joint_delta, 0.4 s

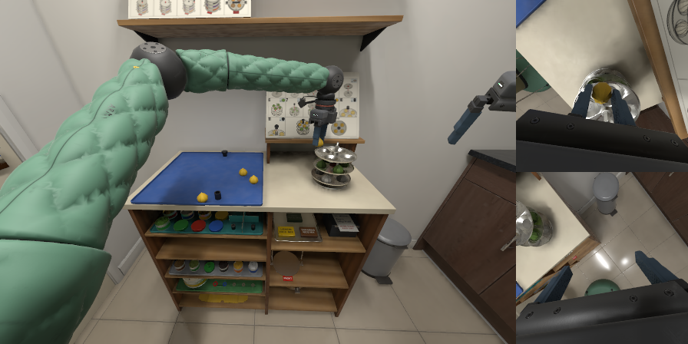R joints 139 69 -104 126 -76 99 -110, 571 -361 281, 33 -9 -94, -26 -97 0, 110. L joints 118 16 -108 81 118 -85 -63, 831 -62 170, 0 0 -100, 84 -54 0, 34. Torso joints 453. Base. Camera 149 17 398, 85 21 -49, 23 -97 -1

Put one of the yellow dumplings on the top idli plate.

R501498501499501501501500 L484471492481493517532499 T499 B500500500
